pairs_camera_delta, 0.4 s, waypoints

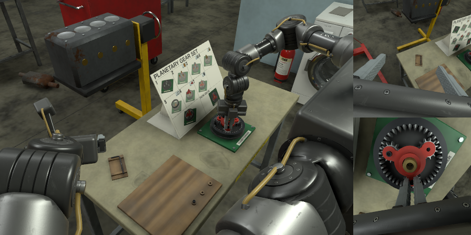R 216 34 1136, -1 76 64, 100 1 0, 8. L -226 54 584, -25 -7 97, 97 -8 24, 110. Base. Camera 821, 1 -77 -64

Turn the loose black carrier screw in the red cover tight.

R: position x=+0 y=+0 z=-1 rotation rx=-0.6 ry=+39.6 rz=+33.4 grip=-8 | L: position x=+0 y=+0 z=+0 | base forward=+0 left=+0 turn_left=+0.0
